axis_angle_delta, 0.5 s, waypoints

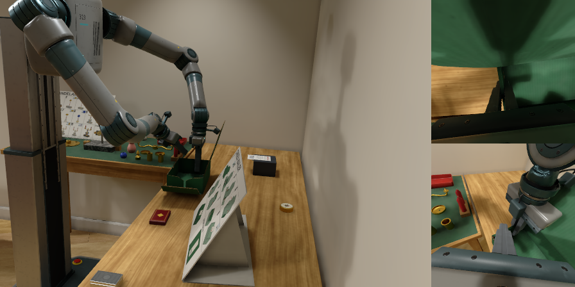R 428 307 113, 41 66 -64, 85 -53 0, 0. L 495 319 32, 0 0 -100, 6 -100 0, 8. Base. Camera 821 -1318 610, -14 95 -26, 98 16 6

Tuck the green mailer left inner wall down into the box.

right position: 0.0 0.0 -0.2; rotation: -0.11 -0.99 -0.01 0.1; gripper: 0.0
left position: -0.1 0.0 -0.4; rotation: 0.69 0.72 -0.11 0.4; gripper: 0.0
base: 0.0 0.1 0.0
